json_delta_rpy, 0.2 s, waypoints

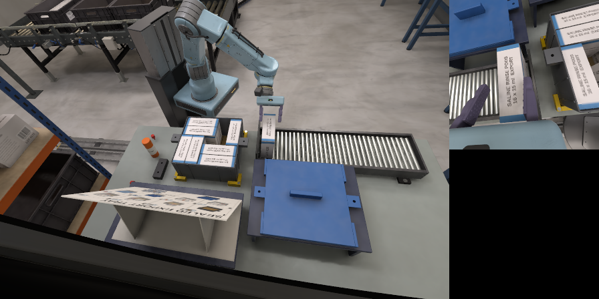R 537 -218 194, 28 -74 -62, -93 -36 1, 61. Base. Camera 773 -769 813, -38 46 -80, 85 51 -12

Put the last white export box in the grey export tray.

{"arm": {"position": {"x": 6.7, "y": -10.6, "z": -10.0}, "rotation": {"roll": -0.1, "pitch": -0.1, "yaw": 0.0}}, "base": {"forward": 0.1, "left": 0.1, "turn_left": 0.0}}
